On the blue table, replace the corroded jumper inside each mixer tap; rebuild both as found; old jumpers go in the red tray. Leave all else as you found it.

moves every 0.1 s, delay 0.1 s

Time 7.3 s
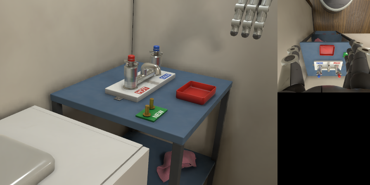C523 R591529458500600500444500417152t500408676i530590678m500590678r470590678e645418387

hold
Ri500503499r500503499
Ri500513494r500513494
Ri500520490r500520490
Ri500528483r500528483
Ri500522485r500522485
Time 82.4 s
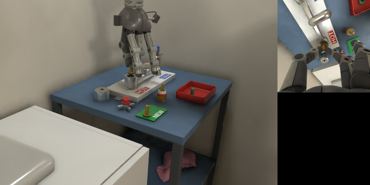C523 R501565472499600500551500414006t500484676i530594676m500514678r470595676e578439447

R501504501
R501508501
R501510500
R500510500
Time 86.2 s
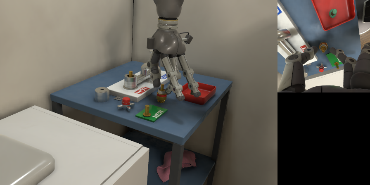C523 R526578456500600500551500414039t500468676i530624658m500530678r470625657e585431443

R500511499
R500506500
R500503500
R500501500
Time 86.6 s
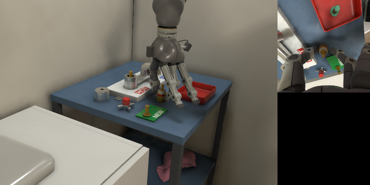C523 R526584456500600500551500414039t500468676i530624658m500530678r470625657e582434444

hold
hold
Rt500505500i500501499m500494500
hold
R500500500500499500500t500505500
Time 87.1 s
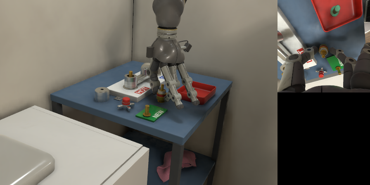C523 R526584456500600500551500414035t500469676i530623658m500528678r470625657e582434445

Rt500505500m500494500
Rt500502500m500494500
Rt500502499m500496498
R500499500500501500500t500505498i500499500m500491496r500498502
R499497501t500509497i500495504m500486495r500493506
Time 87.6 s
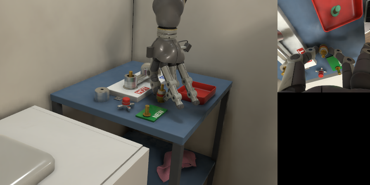C523 R526584456500600500552500415028t500472676i530623659m500524679r470625657e582434445

R497491502t500510497i500492506m500486495r500492507
R493484505t500510497i500493505m500486495r500492507
R484476510i500495503r500492506
R475470515i500499501r500492506
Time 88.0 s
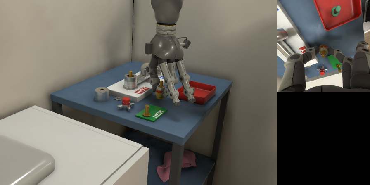C523 R525580457500600500551501414026t500473676i530610669m500523678r470617664e584433444

R468468519r500493505
R465468521
R466473521
R470480518i500499500
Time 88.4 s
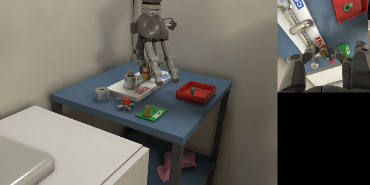C523 R512567465500600500551500414026t500473676i530608670m500523678r470609670e584433444

R477490513
R484498510
R491503506
R496504502
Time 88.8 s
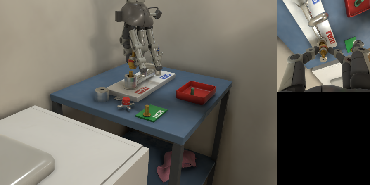C523 R502561472500600500551500414026t500473676i530602674m500523678r470608670e580437447

hold
hold
hold
R501502500
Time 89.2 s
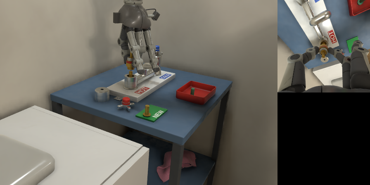C523 R501563472500600500551500414026t500473676i530601674m500523678r470608670e579438447

R501505500
R501509500
R500513500
R500512500
